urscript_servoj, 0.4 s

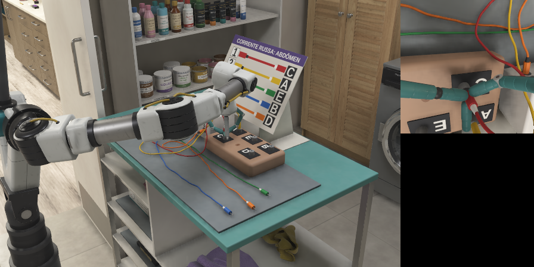R joints 111 42 -106 70 -68 71 146, 713 -168 65, 17 27 -95, 49 81 32, 7, tips 0 -6 161, 9 4 165, -12 6 164. Torso joints 252. Base. Camera -176 -1384 832, 49 75 -44, 83 -56 -4
servoj([1.9390, 0.7264, -1.8511, 1.2278, -1.1915, 1.2458, 2.5538])
rq_move(245)
set_thumb([0.000, -0.006, 0.161])
set_index([0.009, 0.004, 0.165])
set_middle([-0.012, 0.006, 0.164])
set_torso([0.252])
set_base([0.000, 0.000, 0.0000])

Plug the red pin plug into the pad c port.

servoj([1.9215, 0.7303, -1.8550, 1.2271, -1.1965, 1.2349, 2.5466])
rq_move(246)
set_thumb([0.000, 0.003, 0.157])
set_index([-0.014, -0.007, 0.150])
set_middle([0.010, -0.005, 0.151])
